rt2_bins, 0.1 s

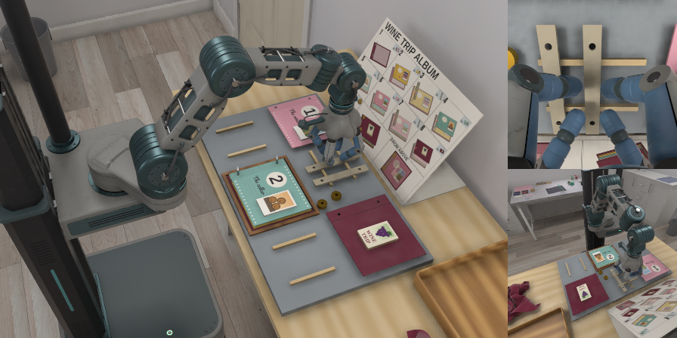R 593 -146 69, 0 1 -100, 70 72 0, 34, tips 0 -28 155, 25 0 154, 0 25 153, -24 0 154. Base. Camera 59 -1006 1111, 23 63 -74, 94 -35 0

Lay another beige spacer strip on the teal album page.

0 128 128 125 128 128 128 208 128 121 131 138 128 133 128 138 133 118 128 133 128 128 128
